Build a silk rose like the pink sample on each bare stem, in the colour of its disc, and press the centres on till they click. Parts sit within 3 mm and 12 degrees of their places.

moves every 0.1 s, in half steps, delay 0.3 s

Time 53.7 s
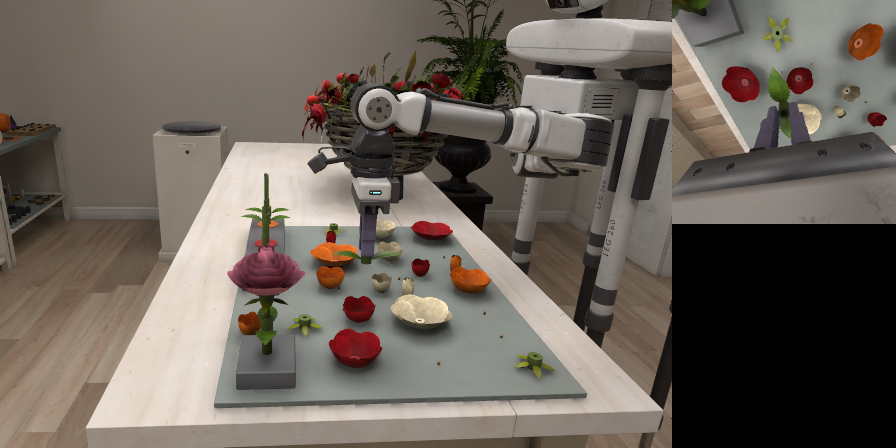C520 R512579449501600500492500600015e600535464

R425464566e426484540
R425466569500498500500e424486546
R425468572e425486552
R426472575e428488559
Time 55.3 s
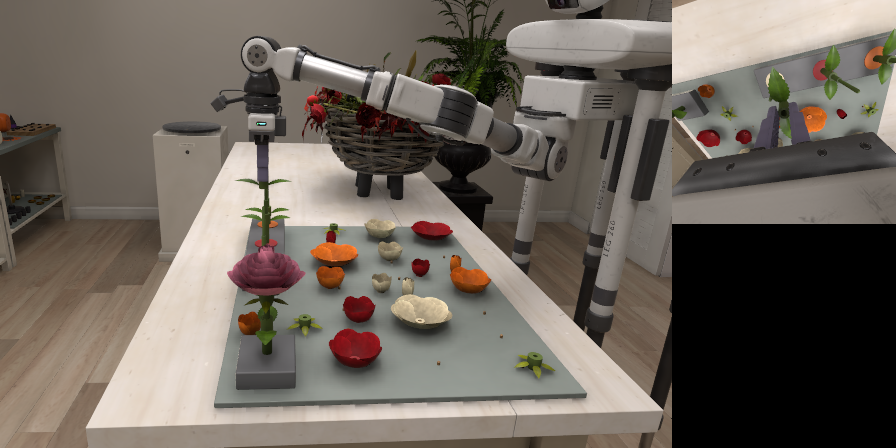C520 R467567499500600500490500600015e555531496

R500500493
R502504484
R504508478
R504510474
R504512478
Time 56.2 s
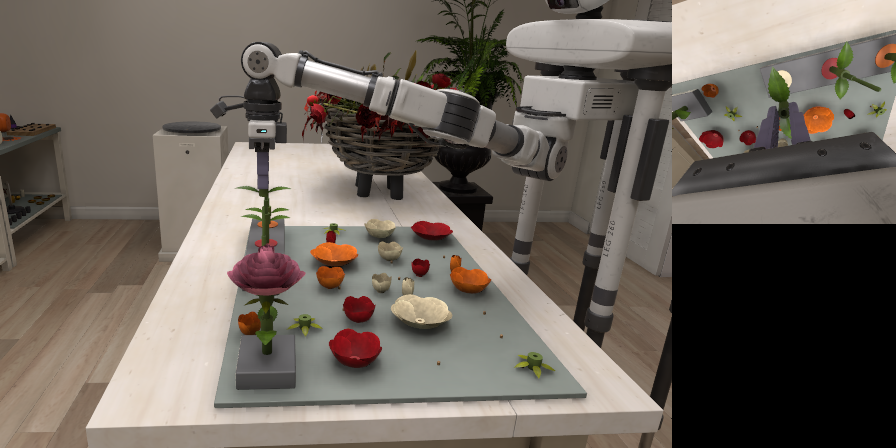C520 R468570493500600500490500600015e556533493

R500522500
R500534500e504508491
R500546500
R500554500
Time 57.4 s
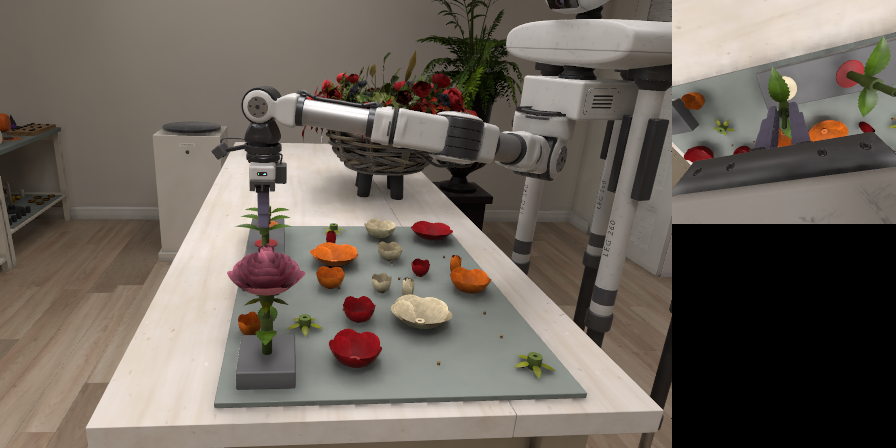C520 R468588492500600500490500600015e558541488

R500506500
R497506500
R497506500
R497506500
R500510500
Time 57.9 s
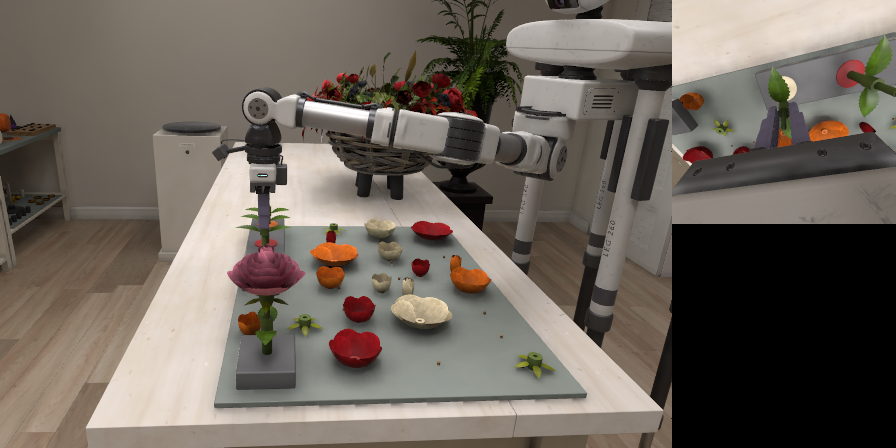C520 R468589492500600500490500600015e558541488

R502514501
R503522500
R500528500
R500532500e501510496
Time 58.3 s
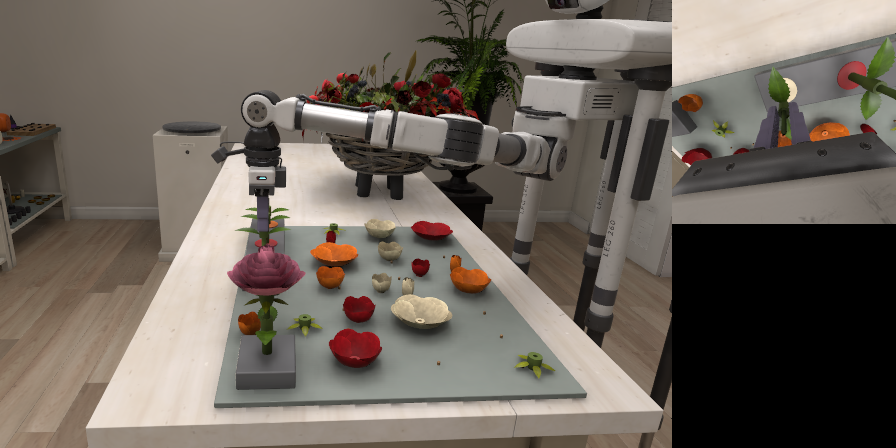C520 R468591492500600500490500600016e558542488

R500530500e504508495
R500520500e502506497
R500510500
hold
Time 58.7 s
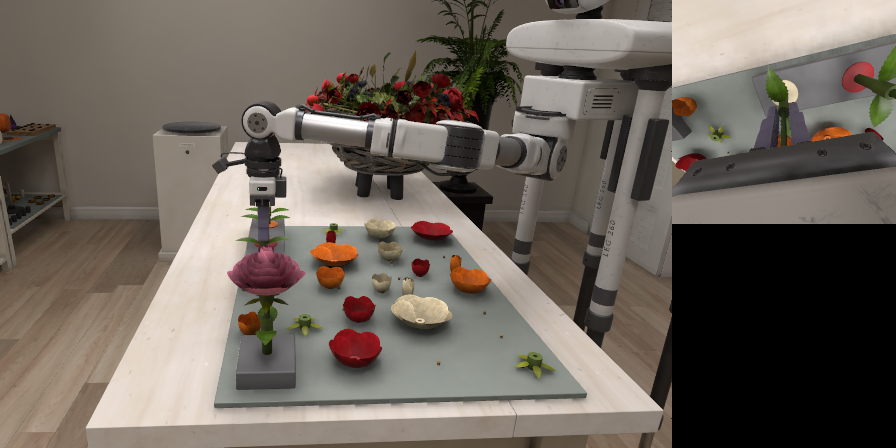C520 R468596492500600500490500599016e558545487

hold
hold
R500500500500510500500
R500500500500520500500
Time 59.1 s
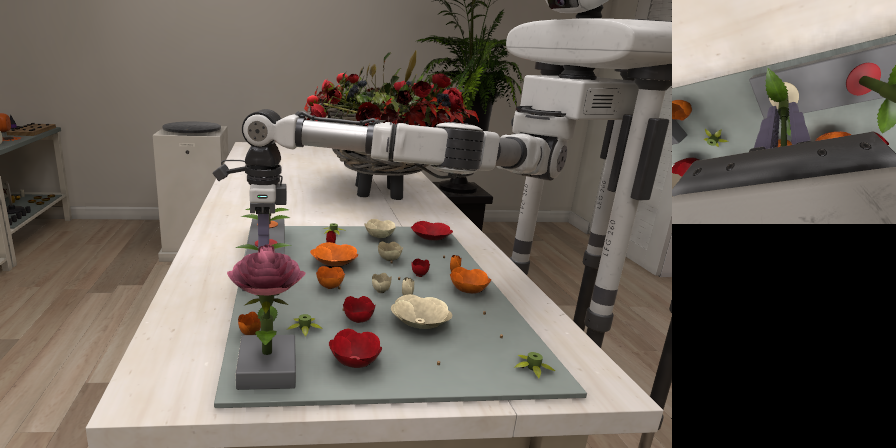C520 R468598492500600500490500599015e558545486

hold
R500500500500506500500
hold
hold
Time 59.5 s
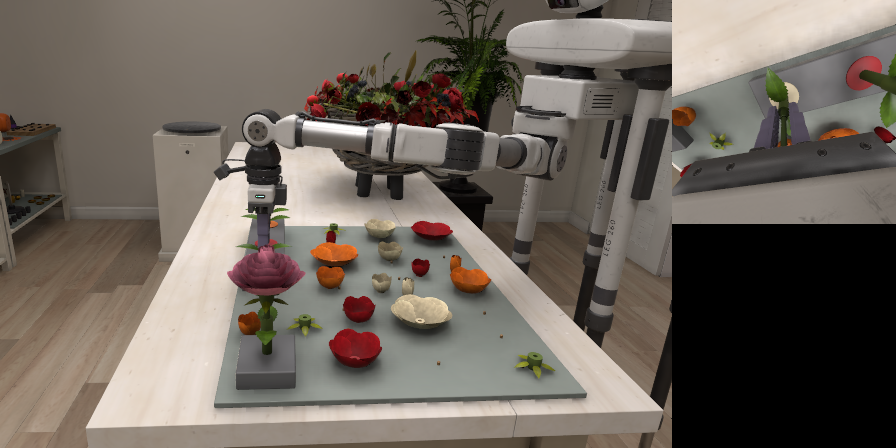C520 R468598492500600500499500600015e558546486

R500500500500498500509
hold
hold
hold
hold
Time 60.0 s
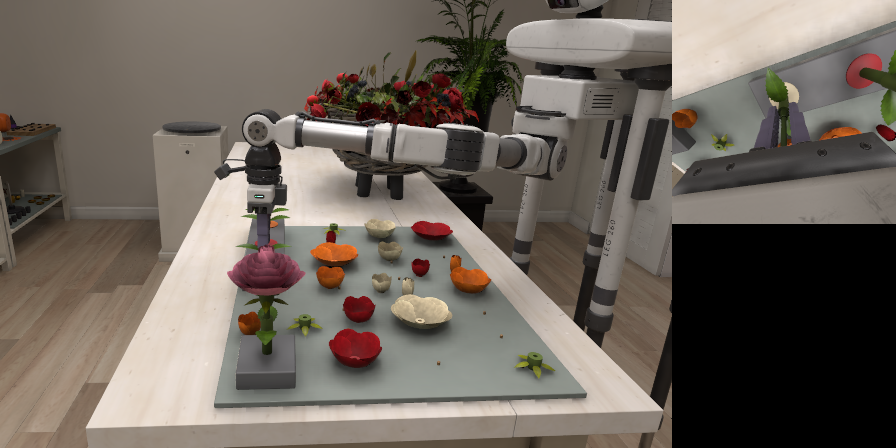C520 R468598492500600500499500600015e558546486

hold
hold
hold
R500482500
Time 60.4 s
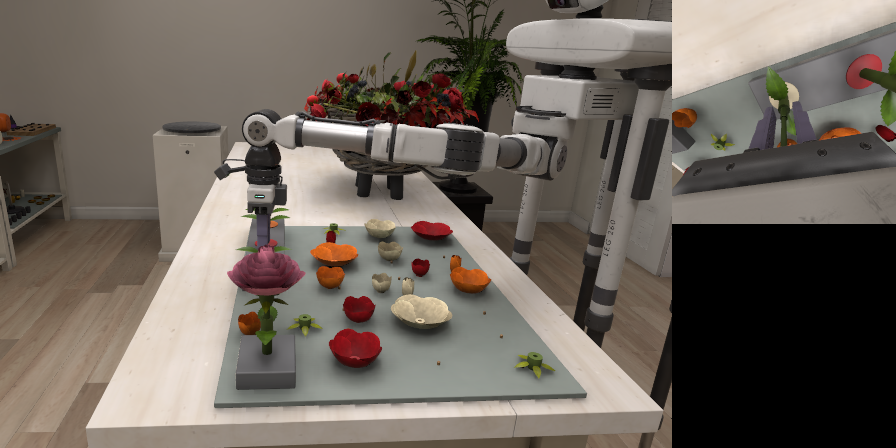C520 R468598492500600500499500600024e558546486

R500458500
R500432500
R500414500e494456518
R504406495e495448521
R508408486500498500505
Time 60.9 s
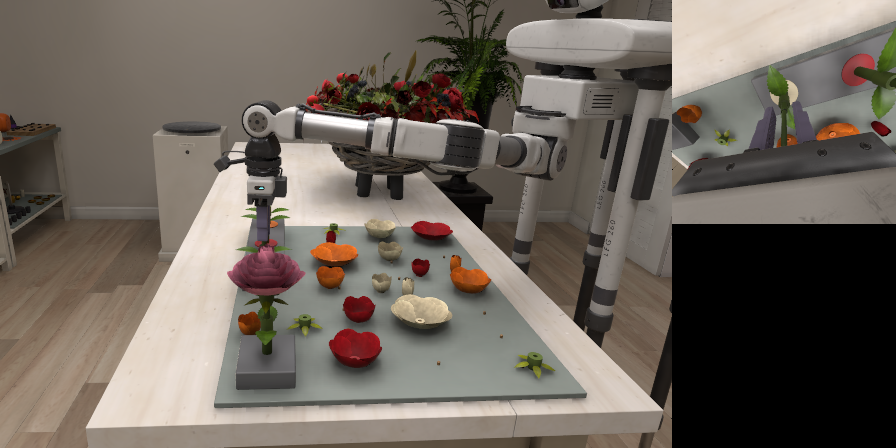C520 R468588492500600500499500600024e558542488

R516434467500496500500
R527466446500496500500
R537502425501496498500
R542528415500494500500e541510453
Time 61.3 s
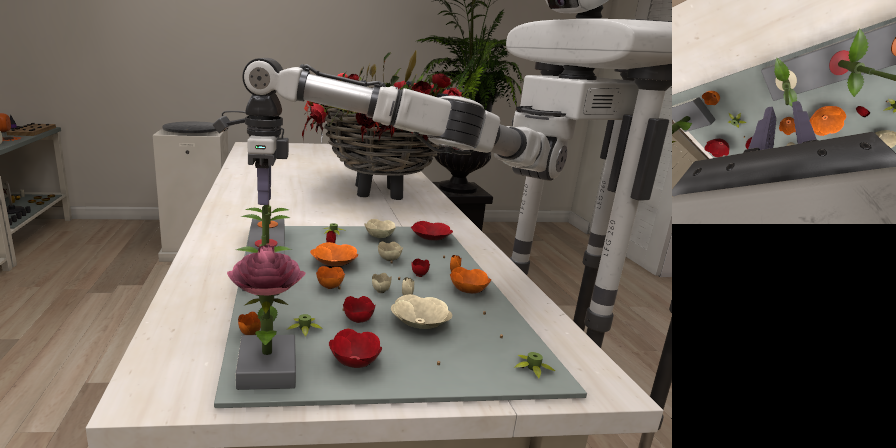C520 R470572489500600500498500600024e559533490

R542550415500494500500e545518451
R542562419500494500500e543526455
R539568422500496500500e539532459
R537572425500496500500e534538463
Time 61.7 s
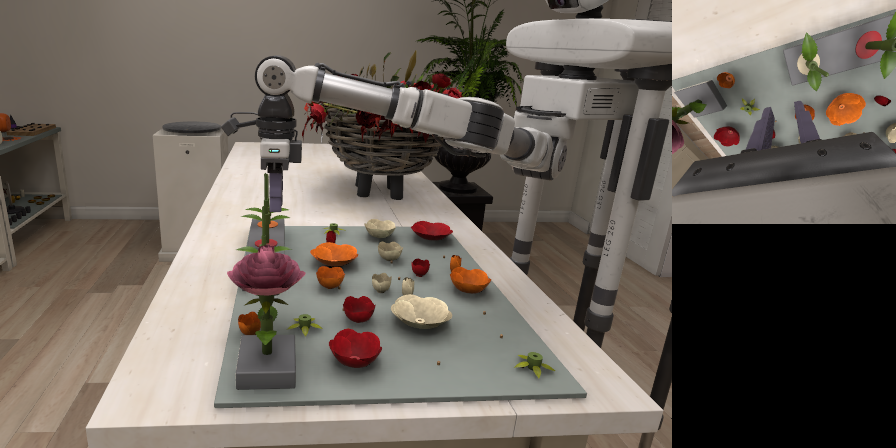C520 R480578470500600500493500600029e567535481

R535576429500494500500e531540468
R533580435500494500500e527538473
R527580446500494500500e523536479
R521574458
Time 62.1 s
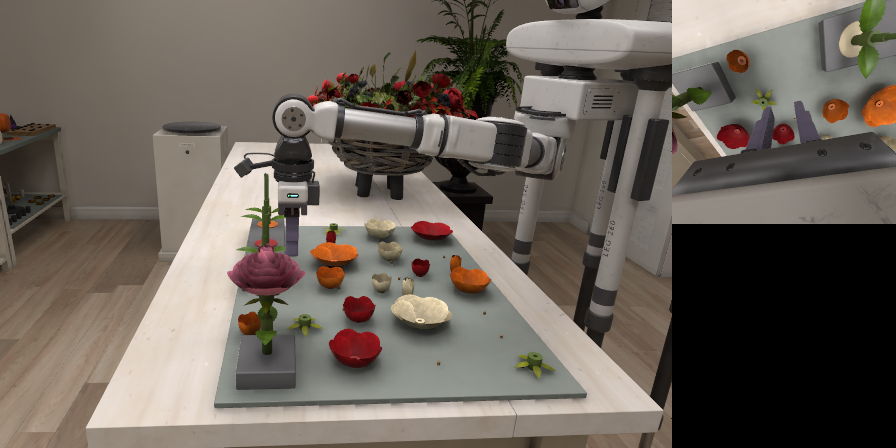C520 R488594454500600501489499599029e575543474

R513560475
R506540492500498500500
R501520498
hold
